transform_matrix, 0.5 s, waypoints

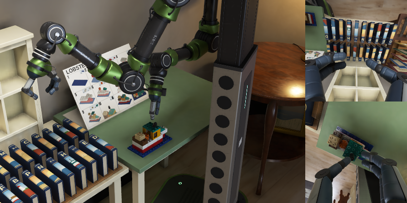R 175 180 889, 6 2 -100, 26 -97 0, 25, tips 0 -21 145, 12 20 146, -12 20 146. L 425 585 1128, 0 0 -100, 33 95 0, 42, tips 0 30 130, 12 -29 130, -12 -29 130. Base. Camera -534 1718 1967, 36 -78 -51, -91 -42 1
right matrix: 0.964 0.257 0.064 0.175 0.256 -0.967 0.015 0.180 0.065 0.002 -0.998 0.889; gripper: 0.025; thumb: 0.000 -0.021 0.145; index: 0.012 0.020 0.146; middle: -0.012 0.020 0.146
left matrix: -0.945 0.326 0.002 0.425 0.326 0.945 -0.002 0.585 -0.002 -0.001 -1.000 1.128; gripper: 0.042; thumb: 0.000 0.030 0.130; index: 0.012 -0.029 0.130; middle: -0.012 -0.029 0.130
base: 0.000 0.000 0.000

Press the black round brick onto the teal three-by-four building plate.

right matrix: 0.762 0.546 0.349 0.151 0.530 -0.835 0.148 0.187 0.372 0.073 -0.925 0.875; thumb: 0.000 -0.021 0.146; index: 0.012 0.020 0.147; middle: -0.012 0.020 0.147
